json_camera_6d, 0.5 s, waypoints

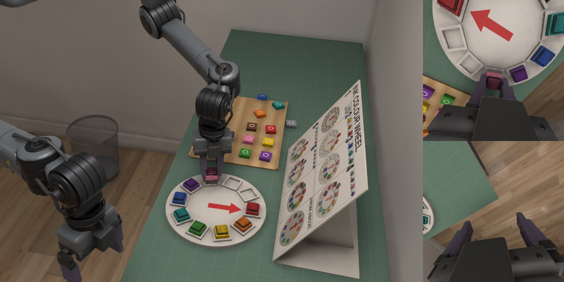R -211 225 823, -2 79 61, -53 51 -68, 94. L -1 78 1194, -2 79 61, -99 7 -12, 31. Base. Camera 1641, 2 -79 -61
{"right": {"position": [-0.211, 0.225, 0.823], "rotation": [0.846, 0.338, -0.412, -0.532, 0.508, -0.677], "gripper": 0.094}, "left": {"position": [-0.001, 0.078, 1.194], "rotation": [0.135, 0.608, -0.783, -0.991, 0.066, -0.119], "gripper": 0.031}, "base": [0.000, 0.000, 0.000]}

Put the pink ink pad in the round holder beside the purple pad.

{"right": {"position": [-0.211, 0.225, 0.823], "rotation": [0.846, 0.338, -0.412, -0.532, 0.508, -0.677], "gripper": 0.094}, "left": {"position": [-0.002, 0.092, 1.206], "rotation": [0.135, 0.607, -0.783, -0.991, 0.066, -0.120], "gripper": 0.020}, "base": [0.000, 0.000, 0.000]}
